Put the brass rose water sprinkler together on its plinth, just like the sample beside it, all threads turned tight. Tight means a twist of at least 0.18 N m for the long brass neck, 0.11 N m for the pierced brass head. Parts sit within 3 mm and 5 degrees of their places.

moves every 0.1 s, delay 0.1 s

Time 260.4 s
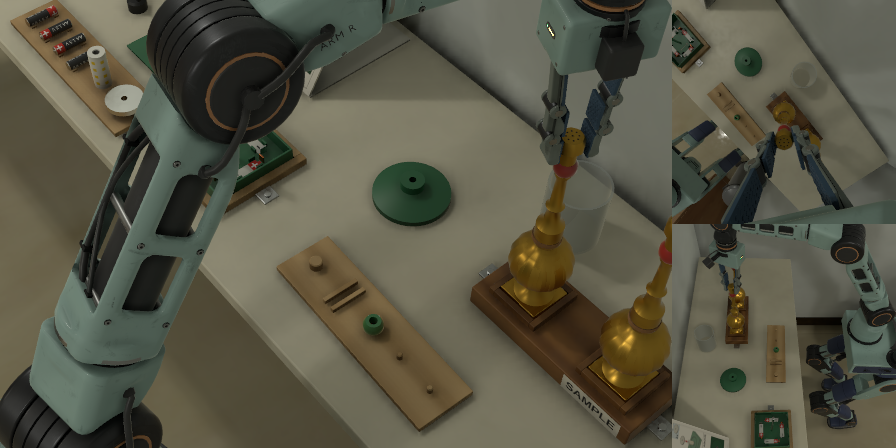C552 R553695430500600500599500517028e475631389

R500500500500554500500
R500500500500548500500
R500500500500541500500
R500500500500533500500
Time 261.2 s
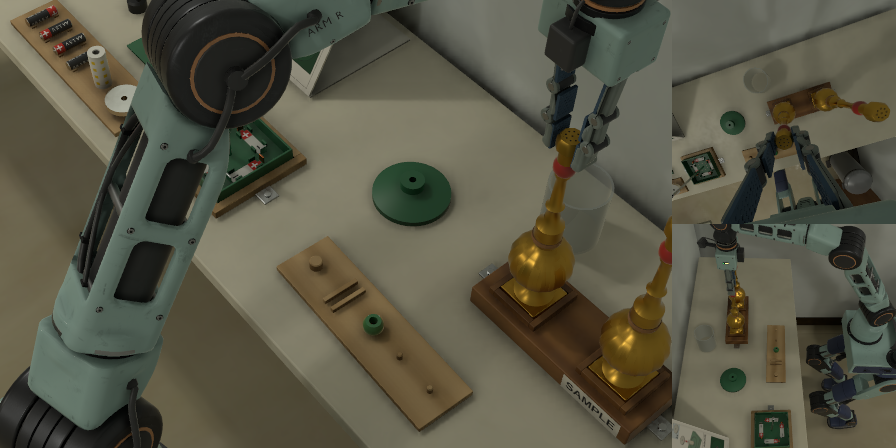C552 R553695430500600500557500418028e473632393

hold
hold
R500500500500501500540
R500500500500500500540
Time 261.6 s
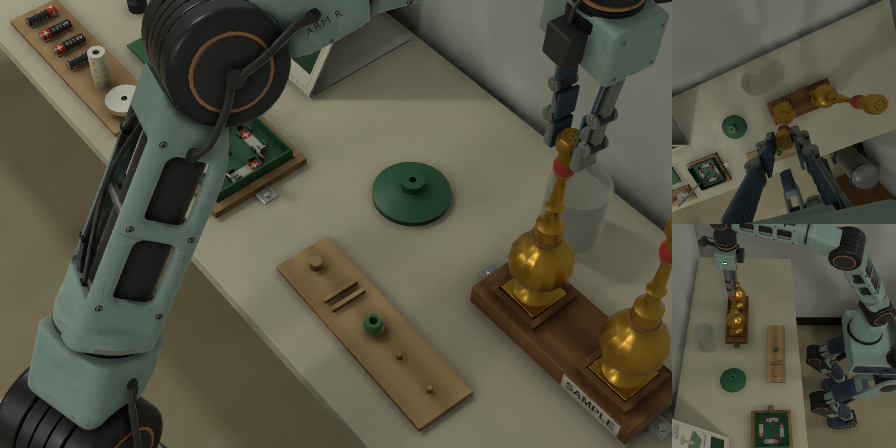C552 R553695430500600500552500415028e473632394

R500500500500500500540
R500500500500500500533
hold
hold
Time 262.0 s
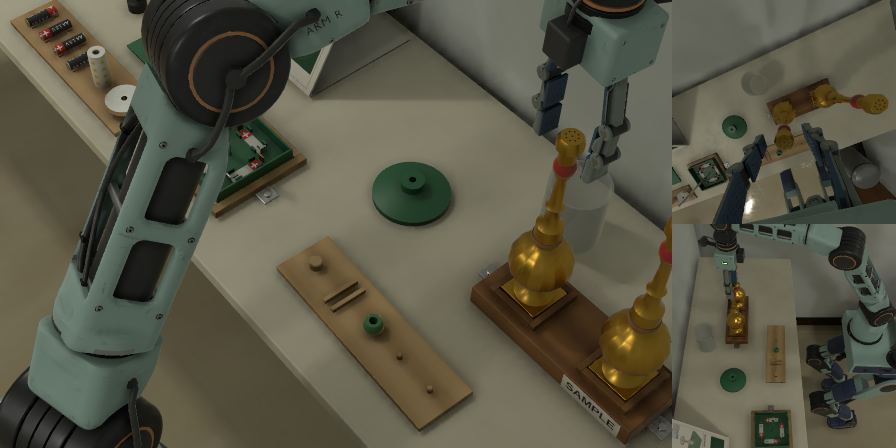C552 R553695430500600500552500415069e473632394

R500499500
R500493500
R498485499
R491479494
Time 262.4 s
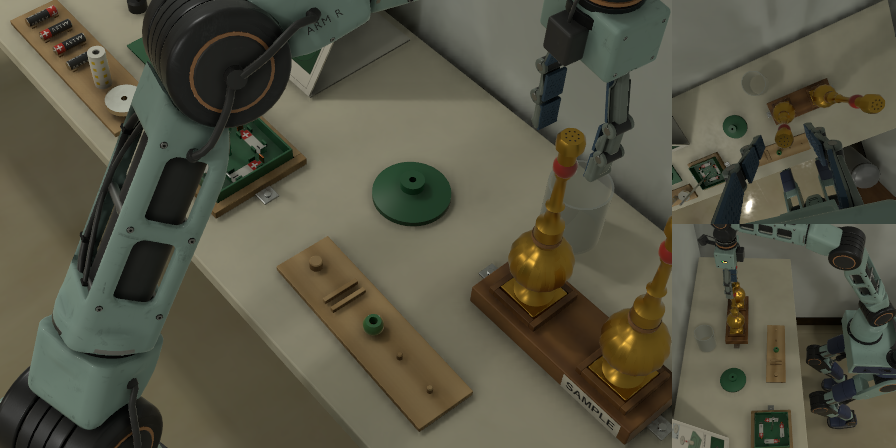C552 R553693430500600500552500415070e473632394

R482477488
R470478481
R463480476e465479475
R461483475e462482477
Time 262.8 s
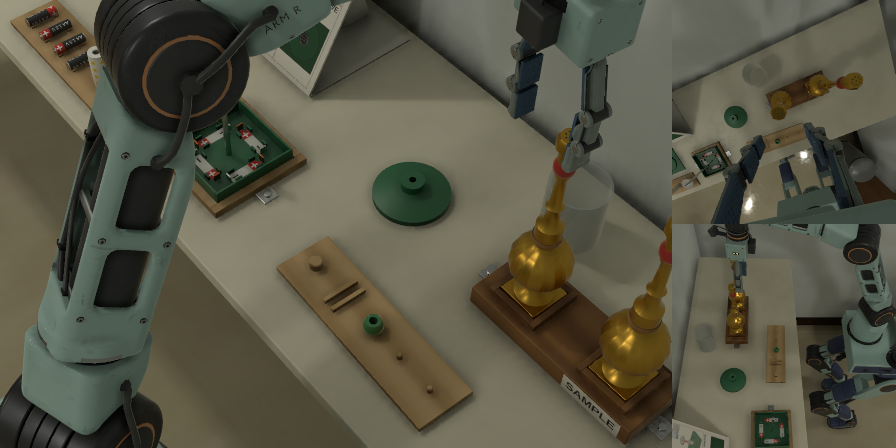C552 R543683423500600500552500415070e466627388

R464487477e465486480
R472491482e474491485
R481494488e483495491
R491497494e492498498
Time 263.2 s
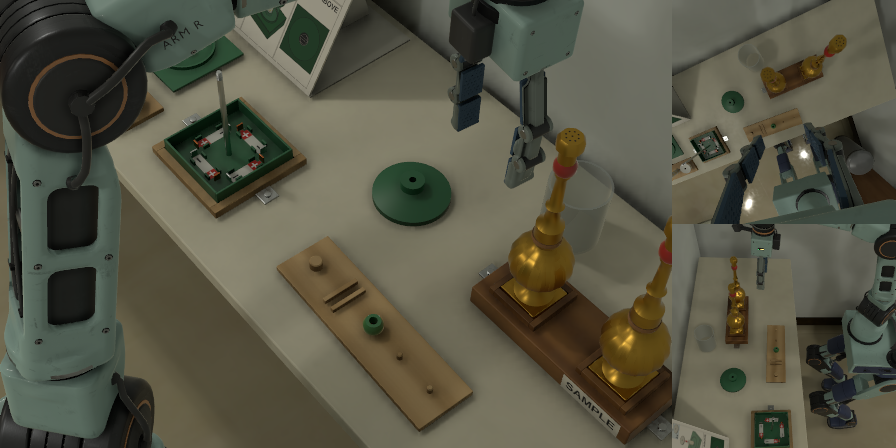C552 R529678414501600501552500415070e451620377

R497499498
hold
hold
hold
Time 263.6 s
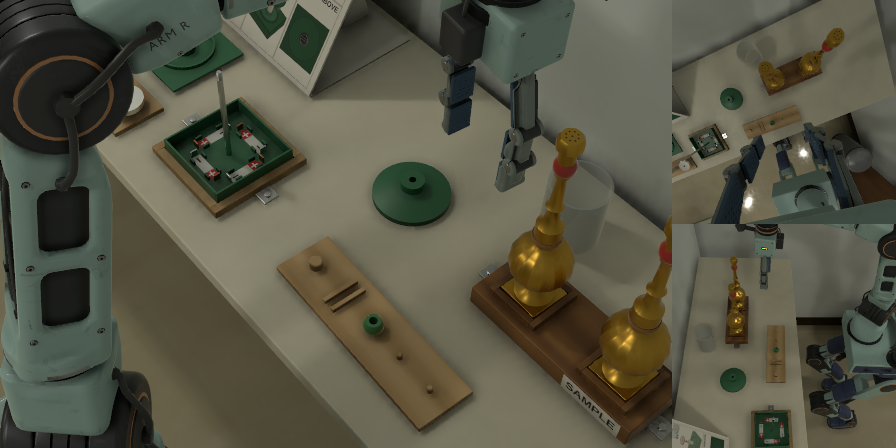C552 R528678413500600500552500415070e449619376

hold
hold
hold
hold
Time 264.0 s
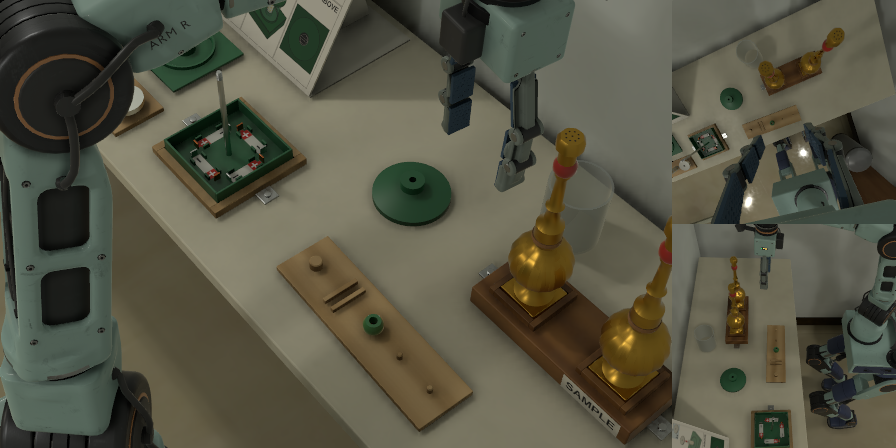C552 R528678413500600500552500415070e449620377

hold
hold
hold
hold
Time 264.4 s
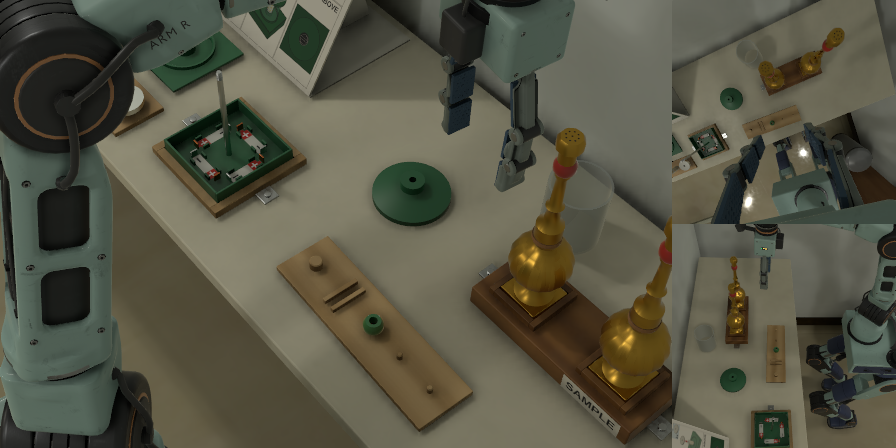C552 R528678413500600500552500415070e449620377

done
